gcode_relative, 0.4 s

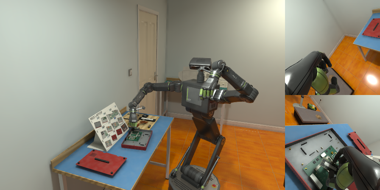R 507 -319 67, 2 2 -100, 56 82 3, 14, tips 17 27 106, 17 67 108, 7 45 63, -10 42 56, -22 42 51. L 482 356 504, -1 1 -100, -100 -9 1, 18, tips 17 -23 106, 17 -70 108, 6 -43 74, -10 -40 66, -22 -39 60. Base. Camera 1489 998 877, -60 -74 -29, -78 63 0

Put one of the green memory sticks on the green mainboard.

T1 G91 G1 X25.9 Y12.3 Z-8.5 A-0.2 B-0.1 C-13.8 S0.0
T2 G91 G1 X-0.1 Y0.3 Z0.0 A0.0 B0.0 C0.0 S18.8
